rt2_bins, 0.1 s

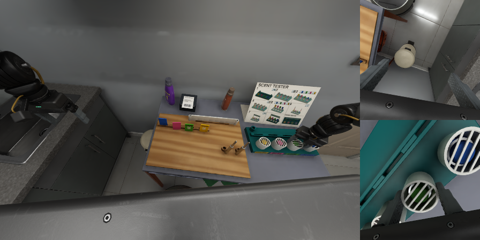R 355 -692 69, 0 0 -100, -67 -75 0, 57. L 414 396 337, 0 0 -100, 4 100 0, 110. Base. Camera 121 -4 713, 57 -4 -82, -8 -100 0

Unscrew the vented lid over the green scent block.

0 128 128 129 128 128 174 145 128 128 128 128 128 128 0 128 128 128
